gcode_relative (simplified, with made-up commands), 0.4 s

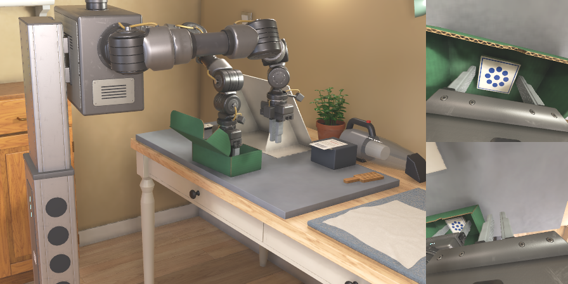R 606 -100 155, 0 0 -100, 24 -97 0, 15. L 502 59 39, 0 0 -100, 24 -97 0, 89. Base. Camera -375 -1781 733, 39 87 -29, 91 -41 1

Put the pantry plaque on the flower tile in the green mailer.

T1 G91 G1 X1.2 Y-14.9 Z0.8
T2 G91 G1 X0.0 Y-0.3 Z21.6 A0.0 B0.0 C0.2 S89.3
